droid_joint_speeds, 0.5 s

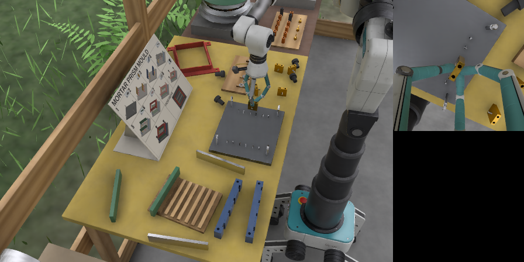R joints 84 45 -100 119 -101 77 -11, 373 -99 84, 0 4 -100, -7 -100 -4, 6, tips 0 -13 198, 4 6 196, -4 6 196. Torso joints 451. Base. Camera 227 1022 1166, 22 -63 -74, -96 -28 -4

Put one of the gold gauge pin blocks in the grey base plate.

[-0.01, 0.00, 0.00, 0.00, -0.01, -0.01, -0.02, 0.96, 0.000, 0.000, 0.000, 0.000, 0.000, 0.000, 0.000, 0.000, 0.000, 0.000, 0.000, 0.000, 0.000]
